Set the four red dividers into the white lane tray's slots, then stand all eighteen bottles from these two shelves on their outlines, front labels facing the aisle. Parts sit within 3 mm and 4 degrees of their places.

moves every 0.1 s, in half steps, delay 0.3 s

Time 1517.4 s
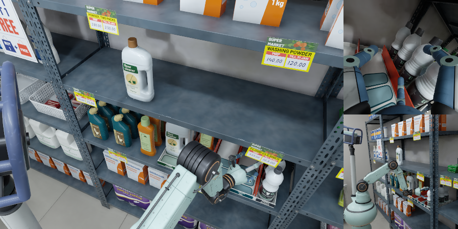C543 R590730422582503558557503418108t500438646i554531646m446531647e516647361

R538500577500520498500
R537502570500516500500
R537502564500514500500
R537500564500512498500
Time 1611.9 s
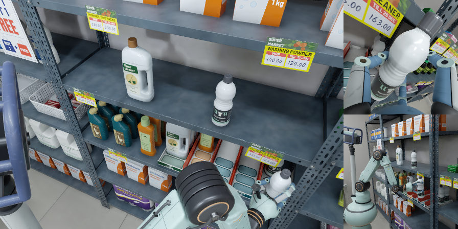C543 R593700371571501571571499429075t500465648i539532646m459532647e515620321

R522538573
R524522571498498500500
R529514570
R531512566500498502500
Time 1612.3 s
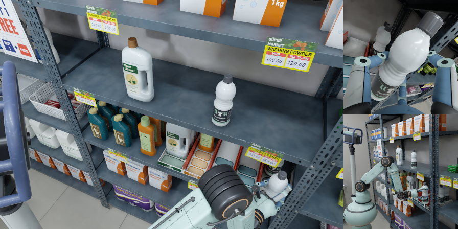C543 R600717382570500572572496430075t500465648i539532646m459532647e528635331

R531518564
R528528559500498500500
R523530551
R518526540
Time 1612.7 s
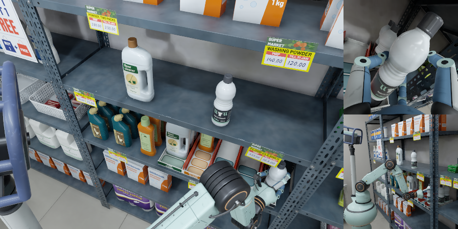C543 R606722398569501573573495432075t500465648i539532646m459532647e530643339

R509514525
R503504510
hold
hold
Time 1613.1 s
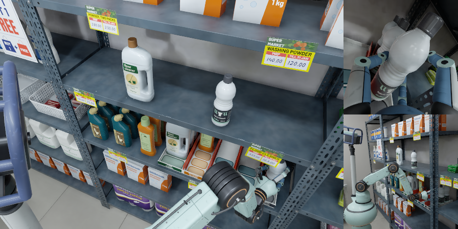C543 R612729409568500573573495432074t500466647i538532646m460531647e533652345

hold
hold
hold
hold
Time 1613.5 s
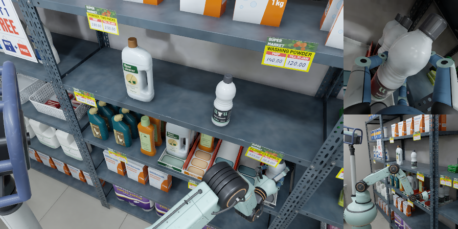C543 R613730410568501573573495432073t500467647i538532646m460531647e533653346

hold
hold
R500496500
hold
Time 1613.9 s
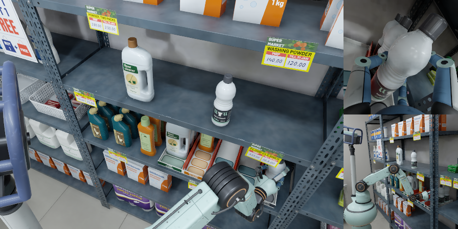C543 R613730410568501573573495432073t500467647i538532646m460531647e533653346

hold
hold
R503500506498502502500
R507502511496502504500
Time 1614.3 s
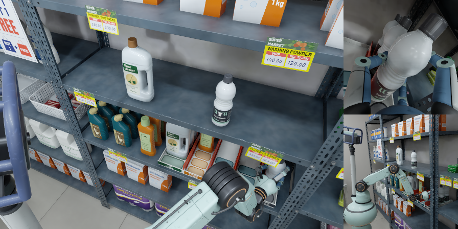C543 R613729410568501573573495432073t500467647i538532646m460531647e533653346

R509504513495504506500
R511504511496504504500
R507506509496502502500
R503508506498502502500
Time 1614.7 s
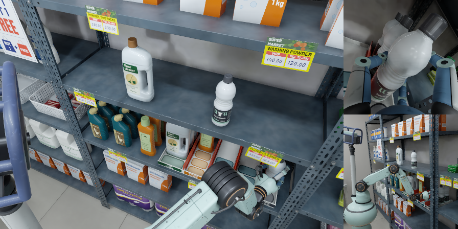C543 R613730412569503573573495432073t500467647i538532646m460531647e533653347

R502504504
hold
hold
hold
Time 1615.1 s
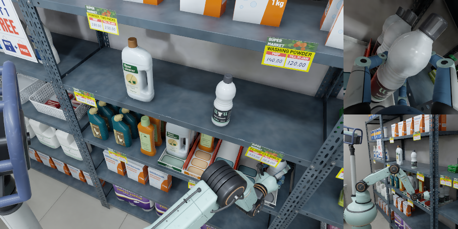C543 R615732414570506571571494430073t500467647i538532646m460531647e532654348

hold
hold
hold
hold
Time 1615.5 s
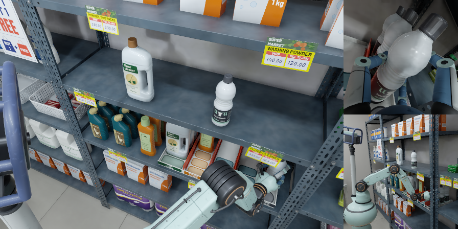C543 R615732414570506571571494430073t500467647i538532646m460531647e532655348

R498498498
R498500498
hold
R500500500
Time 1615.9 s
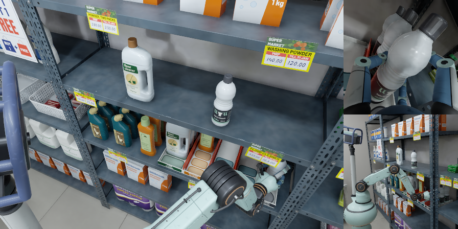C543 R615732414570506571571494430073t500467647i538532646m460531647e532655348

hold
hold
Rt500489500i510506500m490506500
Rt500474500i513507501m489507501
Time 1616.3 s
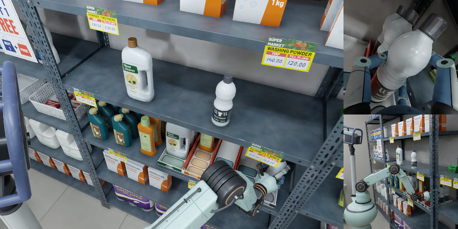C543 R615733414570506571571494430073t500467647i538532646m460531647e532655348

Rt500471499i517510498m485509499
R498502500t500473497i514507499m487506499
Rt500495499i511501501m489502500
R500502500t500506500i507496502m491499501
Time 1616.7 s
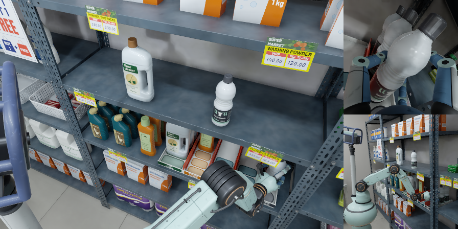C543 R615732414570506571571494430088t500458648i544536647m455534648e532655348

Rt500510501i507496502m492499501
Ri507499500m492500499
Rt500503500i507502499m493501499
Rt500502500i506502499
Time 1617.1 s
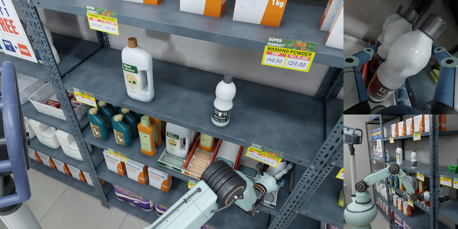C543 R615733414570506571571494430120t500439646i560540647m440539647e532655348

Rt500502500
hold
R498500498
R486500482t500501500
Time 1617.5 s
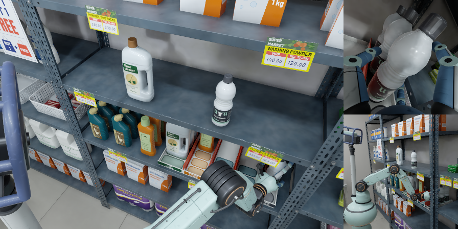C543 R615733414570506571571494430125t500445647i567540647m431540647e532655348

R470500464
R453500449500498500500t500501499
R442498441500496500500t500501499
R432496440500488502500
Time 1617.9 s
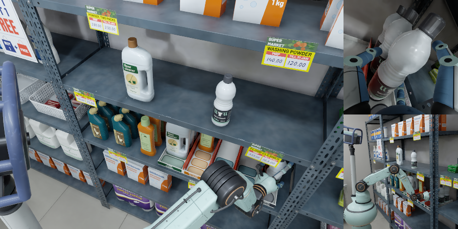C543 R614733412570506571571495430126t500447647i570540647m431540647e532654348

R429492446500476504500t500501500
R435490455500468504500
R440490461500466502500
R441490465500464502500
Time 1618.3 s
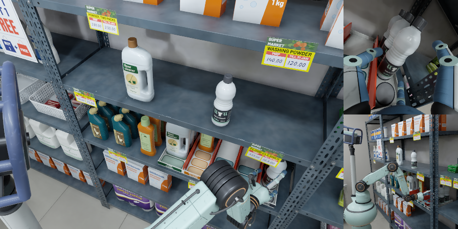C543 R601732400567507574574495433126t500448646i570540647m431540647e531647343

R443490468500464502500
R445488468500464502500
R445488470500464504500t500499500
R445490470500464504500
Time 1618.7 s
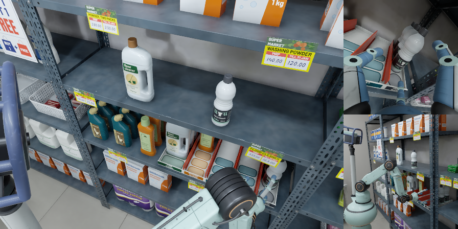C543 R587730392548508588588497453125t500449646i570540647m431540647e533642333

R447490470500464502500
R451490470498466502500
R455490473498468502500
R462492480500476502500
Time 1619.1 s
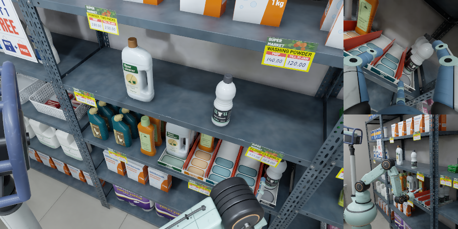C543 R573728385523510597597499477125t500448646i570540647m431540647e535639324

R475496487500484502500
R489498495498490500500
hold
hold
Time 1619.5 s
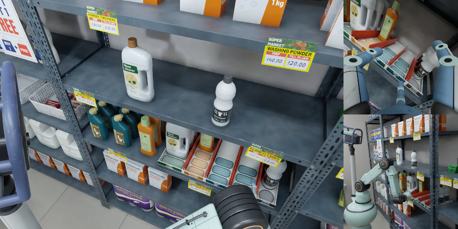C543 R563726379502511599600500498126t500448646i570540647m431540647e535637318

hold
hold
hold
R500502502
hold
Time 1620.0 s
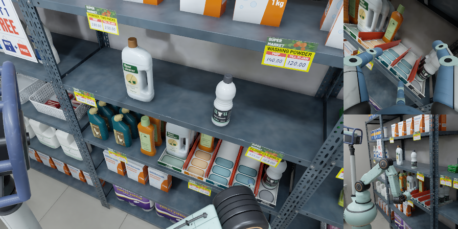C543 R561726379498512599600500502126t500448646i570540647m431540647e535637317

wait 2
B499502500
B497506500
B495511500
R498498500 B493517499
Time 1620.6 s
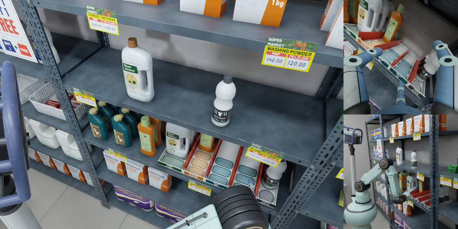C543 R561726379498512599600500502126t500448646i570540647m431540647e535637317

B490522499
B488527499
B487530499
B486533499
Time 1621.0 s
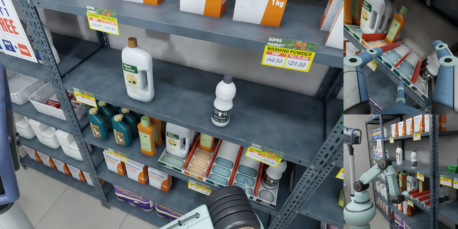C543 R555726379498512599600500502126t500448646i570540647m431540647e530637317

B485534500
B484535499
B484535499
B485533499
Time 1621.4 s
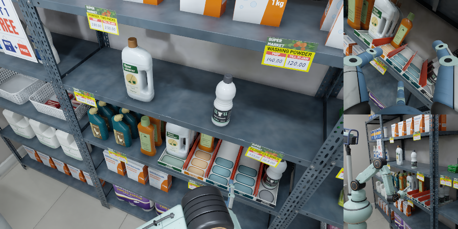C543 R543726379498512599600500502126t500448646i570540647m431540647e516637317

B487530499
B488527499
B490523500
B492519500
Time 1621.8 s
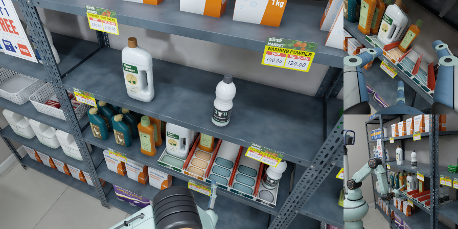C543 R524726378499512599600500502126t500448646i570540647m431540647e499637317

B494513500
B497507499
hold
hold
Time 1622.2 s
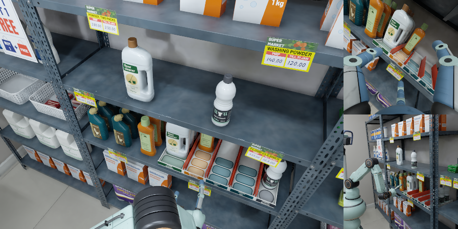C543 R513726378499512599600500501126t500448646i570540647m431540647e488637317

hold
hold
hold
R507500525500496500500t500481501i496498500m504498500
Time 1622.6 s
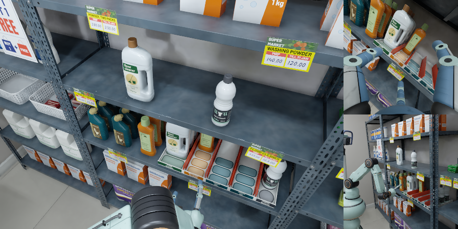C543 R513726378499512599600500501126t500448646i570540647m431540647e486637317

R514500552500492500500t500476501
R520502579500486500500
R526502595500484500500
R529502604498484500500
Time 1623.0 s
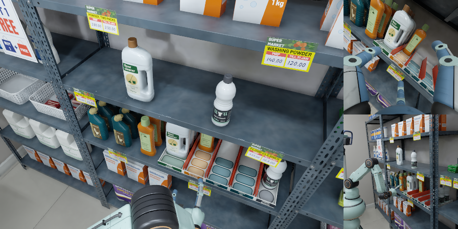C543 R514726382497512599600500503129t500438647i567539647m433539647e486637318

R530502608496482500500
R530502608496482500500
R530500608496484498500
R530500608496484498500
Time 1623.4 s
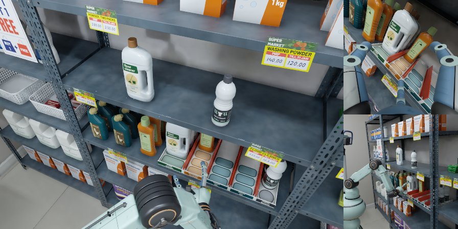C543 R519726403484513598599500516136t500424647i566538647m435538647e486643329

R530500608496484500500
R529502604496484500500
R528502596496484498500
R522502577498488498500
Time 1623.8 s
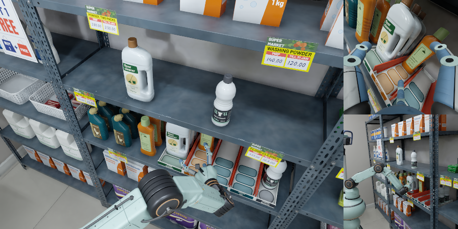C543 R526727426471516594595500530136t500424647i566538647m435538647e488654340

R514500552498494500500
R507500525
hold
hold
